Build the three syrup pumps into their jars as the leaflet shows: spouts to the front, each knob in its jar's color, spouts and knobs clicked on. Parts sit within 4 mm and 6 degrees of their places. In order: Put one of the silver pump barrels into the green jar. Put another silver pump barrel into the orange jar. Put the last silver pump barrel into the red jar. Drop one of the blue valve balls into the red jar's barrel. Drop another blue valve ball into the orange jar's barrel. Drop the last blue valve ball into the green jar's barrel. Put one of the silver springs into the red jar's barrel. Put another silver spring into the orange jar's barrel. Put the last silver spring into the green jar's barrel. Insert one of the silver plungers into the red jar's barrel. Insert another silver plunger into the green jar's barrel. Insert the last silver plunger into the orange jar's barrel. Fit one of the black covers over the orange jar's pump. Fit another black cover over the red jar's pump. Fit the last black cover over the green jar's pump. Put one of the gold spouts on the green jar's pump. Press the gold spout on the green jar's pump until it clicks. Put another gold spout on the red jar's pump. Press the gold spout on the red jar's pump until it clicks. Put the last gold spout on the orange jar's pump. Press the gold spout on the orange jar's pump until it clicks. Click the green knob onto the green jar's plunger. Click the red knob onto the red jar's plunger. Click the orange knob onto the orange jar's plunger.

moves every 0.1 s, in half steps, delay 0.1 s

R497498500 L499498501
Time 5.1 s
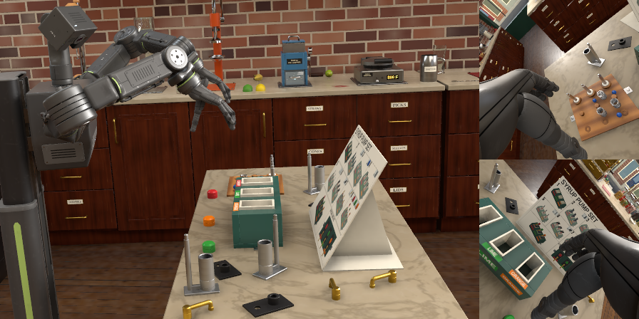C514 R478586657500600500599500515081t513490603i518589604m503590605r489590602l476588586e401562603 L474589778500600500401500485081t513510603i518411604m503410605r489410602l476412586e399541831

hold
Ri501500500r500491501l500498501
Rm501500500r500464495l502480506 L496500501
Ri502500500m502500500r502446473l505455497
Rr502457456l506448473
Rr502480463l503468461
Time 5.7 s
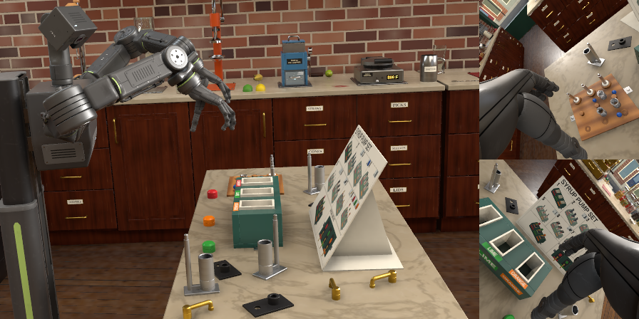C514 R478586657500600500599500515081t513490603i519589604m504590605r489553596l478566591e401562603 L473589778500600500401500485081t513510603i518411604m503410605r489410602l476412586e399541831

Rl502489470
Rl500500486
Rr500500495l501500495
R497500506r500500498l501500498
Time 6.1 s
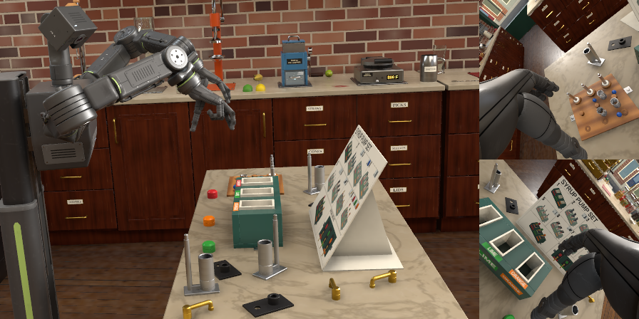C514 R478586657500600500599500515081t513489603i520589604m505590605r491533559l482532553e401562603 L473589778500600500401500485081t513510603i518411604m503410605r489410602l476412586e399541831

R497500514510500502500r500500498l500500499
R494502531521502505500r500500499
R489502552539506509500
R485498573558510517500
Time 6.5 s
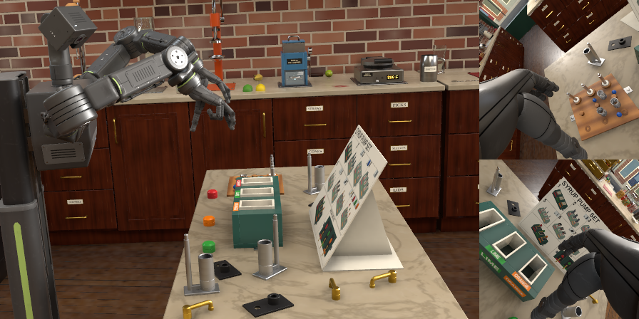C514 R478587659499600505599501515081t513489603i520589604m505590605r491533557l482532551e401562603 L473589778500600500401500485081t513510603i518411604m503410605r489410602l476412586e399541831

R478490593577514525500e511524497
R475476607596520536500e513532496
R472458613612526547500e511540495
R474434608628534560500e506540494
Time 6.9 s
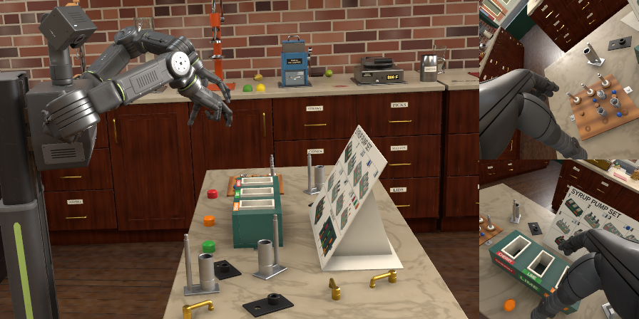C514 R475585674489590542599508509081t513489603i520589604m505590605r491533556l482532550e403564603 L473589778500600500401500485081t513510603i518411604m503410605r489410602l476412586e399541831

R480408592640540576500e502544493
R493384565650546595500e499544493
R512368527658548612500e490544490
R537366484665550628500e486542488
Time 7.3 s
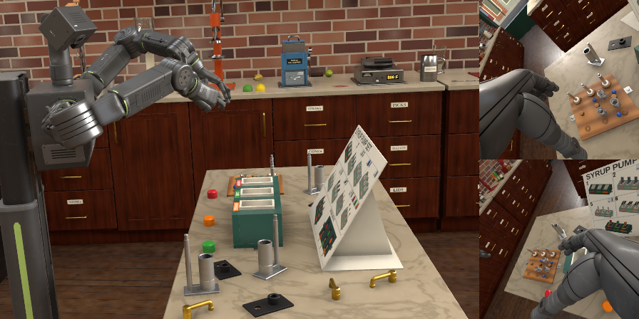C514 R471571693480529593591541507081t513489603i520589604m505590605r491533556l482532550e404571602 L473589778500600500401500485081t513510603i518411604m503410605r489410602l476412586e399541831

R562376437670548642500e479538487
R583402395674546652500e471532487
R597442362678542659500e465524487
R601488339680542660500
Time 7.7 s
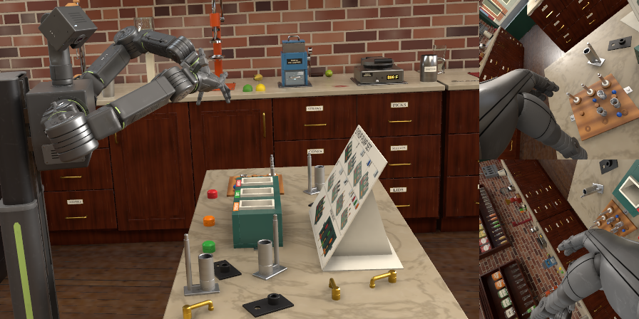C514 R481547686522439576549574546081t513489603i520589604m505590605r491533556l482532550e401577600 L473589778500600500401500485081t513510603i518411604m503410605r489410602l476412586e399541831

R592538331681540659500
R574580337680542655500e463508491
R547614355678544648500e468504492
R518634380670550639500e466476494 Le501496499
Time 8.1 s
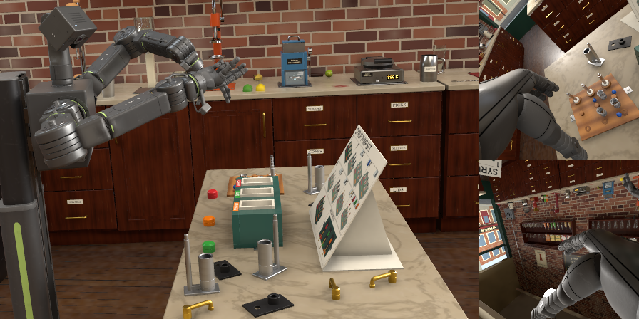C514 R499549656589454496516522596081t513489603i520589604m505590605r491533556l482532550e394580599 L473589778500600500401500485081t513510603i518411604m503410605r489410602l476412586e399541831

R493642404656556627500e470468498
R476638418641564620500e477458500 Le500498497
R460634427632572620500e486452503
R447618445613572611500e494460503
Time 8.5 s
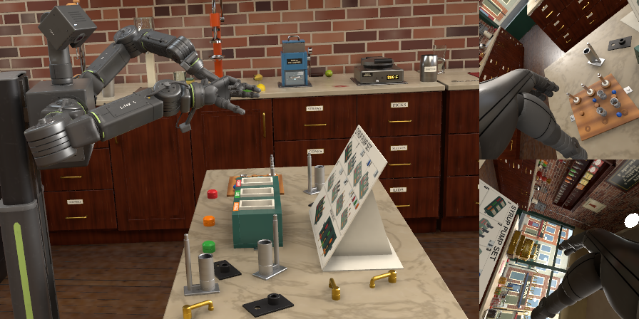C514 R501575636582546466553460575081t513489603i520589604m505590605r491533556l482532550e388575598 L473589778500600500401500485081t513510603i518411604m503410605r489410602l476412586e399540831

R438590468587564594500e501466504 L499498501
R439564486566554578500e511474506
R439548497551546567500e510480504
R445538506541536557500e513486504
